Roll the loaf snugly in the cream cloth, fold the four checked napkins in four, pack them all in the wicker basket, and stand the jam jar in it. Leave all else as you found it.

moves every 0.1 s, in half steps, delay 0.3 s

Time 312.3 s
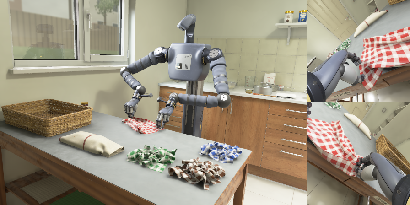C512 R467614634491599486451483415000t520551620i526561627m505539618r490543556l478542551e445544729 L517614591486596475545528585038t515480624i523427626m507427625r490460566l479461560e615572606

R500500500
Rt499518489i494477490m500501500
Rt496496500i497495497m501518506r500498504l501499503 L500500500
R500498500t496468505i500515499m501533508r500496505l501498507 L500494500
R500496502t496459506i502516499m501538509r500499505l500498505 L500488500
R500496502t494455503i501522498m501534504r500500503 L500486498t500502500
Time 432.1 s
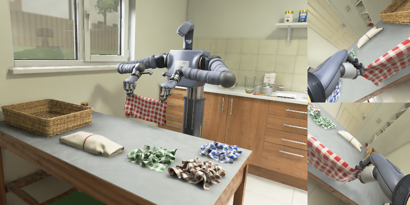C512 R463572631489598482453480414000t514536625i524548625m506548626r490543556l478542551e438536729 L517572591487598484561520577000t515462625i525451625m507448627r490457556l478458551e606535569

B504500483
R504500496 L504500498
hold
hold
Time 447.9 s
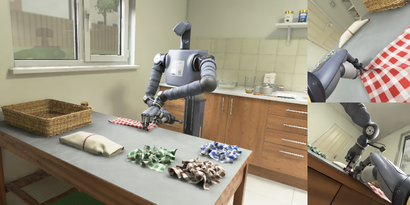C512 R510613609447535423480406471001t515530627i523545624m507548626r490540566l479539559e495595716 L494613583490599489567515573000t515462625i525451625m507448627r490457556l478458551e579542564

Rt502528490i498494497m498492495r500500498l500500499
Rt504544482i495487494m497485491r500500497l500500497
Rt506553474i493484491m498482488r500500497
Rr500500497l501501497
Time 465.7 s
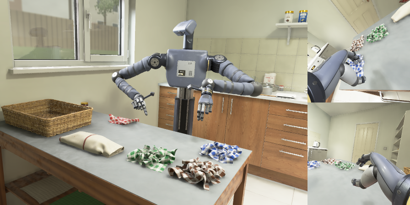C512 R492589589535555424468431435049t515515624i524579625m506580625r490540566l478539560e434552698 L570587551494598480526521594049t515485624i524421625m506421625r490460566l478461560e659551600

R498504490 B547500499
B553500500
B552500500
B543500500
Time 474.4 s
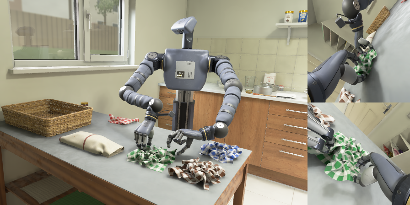C512 R497615505499600497451497413029t515524624i523569626m506569625r490540566l479539559e463565595 L530608492440577480580558482039t515480625i524426626m506426625r490460566l479461560e610544553

Rt500507500i500493500m500495500 Lt500495500i500506500m500505500
Rt500507499i500493499m500495500 Lt500495500i500506500m500505500
Rt500508499i500493499m500495500 Lt500496500i500506500m500505500
Rt500508499i500494500m500495500 Lt500495500i500506500m500505500
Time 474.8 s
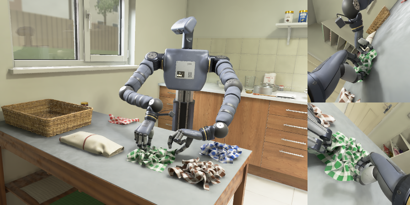C512 R497615505499600497451497413019t515528625i524562626m506562625r490540566l479539559e463565595 L530608492440577480580558482024t515472625i524434626m506433625r490460566l479461560e610544553

Ri500495500m500495500 Lt499495500i500506500m500505500
Rt500506500i500494500m500495500 Lt499495500i500506500m500505500
Rt500507500i500493499m500495500 Lt500495500i500507500m500505500
Rt500508499m500494499 Lt500495500i500507499m500505500
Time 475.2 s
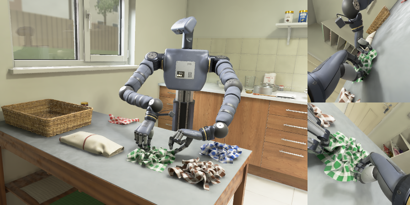C512 R497615505499600497451497413004t515535625i524554626m506555626r490540566l479539559e463565595 L530608492440577480580558482010t516466625i524442626m506440626r490460566l479461560e610544553

Rt501511497i499496499m500496498 Lt500494500i500506499m500506500
Rt502526490i496490496m499489494r500501498l500500498 Lt500493499i499505498m500506499
Rt505538481i493483492m498483489r500500497 Lt501492499m500506499
Rt506542477i493481491m498481488r500500497l501500497 Lt502491497i498504499m500504498
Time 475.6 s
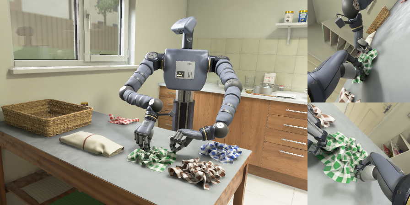C512 R497615505499600497451497413000t515536626i525549625m506552627r490540566l479539559e463565595 L530608492440577480580558482000t515461625i524449626m506445626r490460566l479461560e610544553

Ri493481490m498481488r500500497 Lt503476490i496511496m499511494r500500498l500499498
Rr500500497l501501498 Lt505463480i494518492m498518489r500500497l501500497
Ri493481490r500500497l501501498 Lt507458476i493520490m497520487r500500497l501500497
Rr500500497l500500498 Lr500500497l501500497
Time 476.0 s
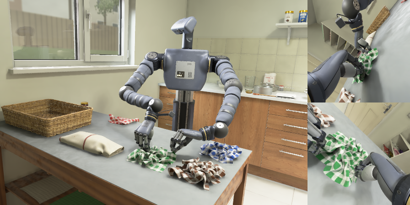C512 R497615505499600497451497413000t513539625i524548625m506550625r490540563l479539557e463565595 L530608492440577480580558482000t514461626i524450626m507448627r490460566l479461560e610544553

Rl500500498 Lr500500497
Rr500501497l500500498 Lt507462478r500500497l500500498
Rl500501498 Lr500500497l500500498
Ll500500498
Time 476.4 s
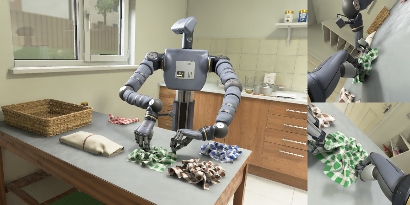C512 R497615505499600497451497413000t513539625i524548625m506550625r490540560l479540554e463565595 L530608492440577480580558482000t513457624i524453625m506449625r490460562l479461556e610544553

Rr499501499l500501499 Lr500499498l500499498
Rr499501499l500501499 Lr500499498l500499498
R500498500 L500498500
R500496502r500501499 L502494500502498498500r500499499l500499499
R500490504 L504488502504496494500
R500486506r500501499 L506484504506494492500r499499499l500499499
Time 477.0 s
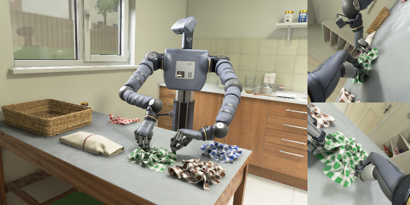C512 R497615505499600497451497413000t514539625i524548625m507550625r490542557l479541552e463565595 L530608492440577480580558482000t513457624i524453625m506449625r490460558l479460553e610544553

R500482506500500502500 L506480504506492492500r499499499
R500482506 L506482504506492490500r499498499
R498482508500498500500 L506482506506490490500
R494484516498496500500 L508482508508486490500r500499500
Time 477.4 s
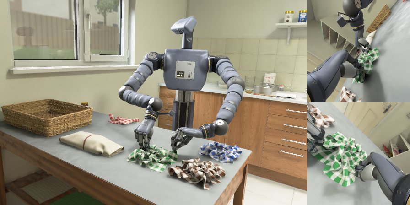C512 R497614506499600497450497413000t513539625i524548625m506550625r490543556l478542551e462565595 L531606493443580480582555486000t513457624i524453625m506449625r490459557l478459551e614540551

R493482526496494502500 L510482512508482492500
R491480536494490502500 L512482516510480490500
R489478542494488502500 L514482518512478490500
R487480542494488504500 L514484518512476490500
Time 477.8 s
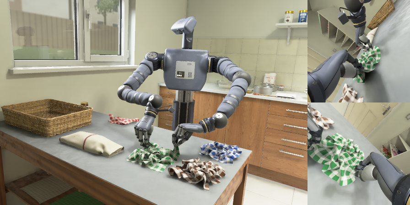C512 R496610508498600496452496412000t513539625i524548625m506550625r490543556l478542551e460564596 L532603494451585480587549495000t513457624i524453625m506449625r490457556l478458551e620531550

R487480540494488504500 L514486518510474490500
R487480542494488502500 L514484516510476490500
R489482538496490502500e465486531 L512484514510478490500
R491486528496492502500e472486521 L508488512508484492500
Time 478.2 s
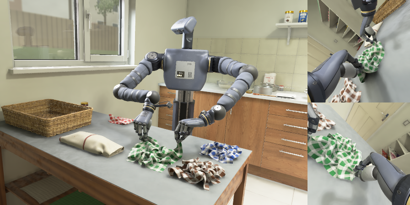C512 R495606515497600492458492410000t513539625i524548625m506550625r490543556l478542551e452564603 L535600497459589479589544511000t513456624i524452625m506450625r490457556l478458551e628523550

R494492516 L506494508506490496500
hold
hold
R502500500 L500500500
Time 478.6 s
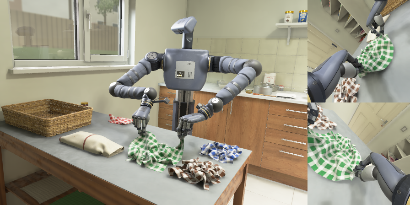C512 R492601523495599487466486407000t513539625i524548625m506550625r490543556l478542551e444561610 L539596500470593480589535530000t514456624i524452625m506450625r490457556l478458551e632517550

hold
hold
hold
R500500500
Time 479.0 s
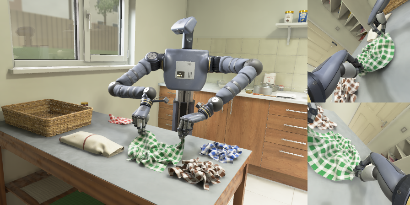C512 R491601524495599487467486407000t513539625i524548625m506550625r490543556l478542551e444561611 L539596500471594480588534533000t514456624i524452625m506450625r490457556l478458551e632516550

hold
R506498508500498500500 L508496508502496500500
R514496518500494500500 L520492516504490498500
R527492529500492500500 L537486525506482496500
R535488539500490500500 L549482535508478496500
